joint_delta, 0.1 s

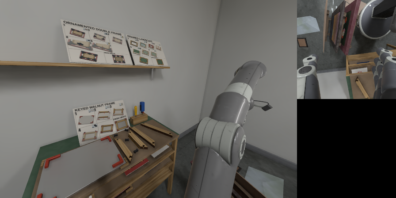R joints 57 23 -23 49 -46 143 138, 245 -488 287, 0 0 -100, 0 100 0, 152, tips 0 -92 176, 30 90 178, 0 90 178, -30 90 178. Torso joints 479. Base. Head -26 17. Camera 28 134 575, 86 -43 -29, -44 -90 1

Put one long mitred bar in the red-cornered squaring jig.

R499491499506498498501500t500500500i500500500m500500500r500500500 B557498457
